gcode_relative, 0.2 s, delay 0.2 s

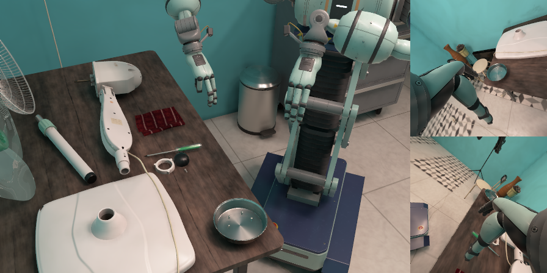R 392 -357 178, 0 -1 -100, 68 73 -1, 96, tips 15 -12 123, 24 105 124, 6 106 125, -10 40 66. L 518 -42 298, 0 0 -100, -100 0 0, 96, tips 15 12 123, 21 -106 124, 4 -106 125, -13 -107 122. Camera 1496 97 982, -71 -29 -64, -38 93 0

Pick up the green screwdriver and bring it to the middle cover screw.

T1 G91 G1 X18.4 Y6.2 Z-4.0 A-2.1 B-3.4 C2.4 S96.0
